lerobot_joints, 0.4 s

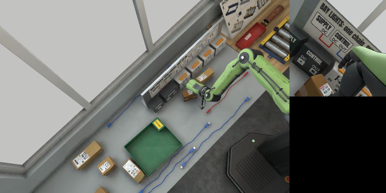R joints -50 70 93 -61 125, 215 -656 143, -2 -30 -95, 23 -93 29, 49, tips 15 3 125, 15 91 125, 6 43 74, -10 40 66. Torso joints 875. Base. Camera 586 -228 1621, -8 -35 -93, -81 57 -15
{"j1.pos": -49.5, "j2.pos": 70.0, "j3.pos": 93.0, "j4.pos": -61.5, "j5.pos": 124.7, "grip.pos": 52, "thumb_x.pos": 15.2, "thumb_y.pos": 2.8, "thumb_z.pos": 124.5, "index_x.pos": 15.0, "index_y.pos": 90.9, "index_z.pos": 125.5, "middle_x.pos": 6.1, "middle_y.pos": 43.5, "middle_z.pos": 74.4, "ring_x.pos": -10.2, "ring_y.pos": 40.1, "ring_z.pos": 66.3, "t1.pos": 875.1, "forward.pos": 0.0, "left.pos": 0.0, "turn_left.pos": 0.0}

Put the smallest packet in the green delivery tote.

{"j1.pos": -49.1, "j2.pos": 69.3, "j3.pos": 92.3, "j4.pos": -60.5, "j5.pos": 127.5, "grip.pos": 52, "thumb_x.pos": 15.1, "thumb_y.pos": 3.2, "thumb_z.pos": 124.5, "index_x.pos": 15.0, "index_y.pos": 90.4, "index_z.pos": 125.4, "middle_x.pos": 6.1, "middle_y.pos": 42.8, "middle_z.pos": 74.4, "ring_x.pos": -10.0, "ring_y.pos": 40.1, "ring_z.pos": 65.7, "t1.pos": 875.0, "forward.pos": 0.0, "left.pos": 0.0, "turn_left.pos": 0.0}
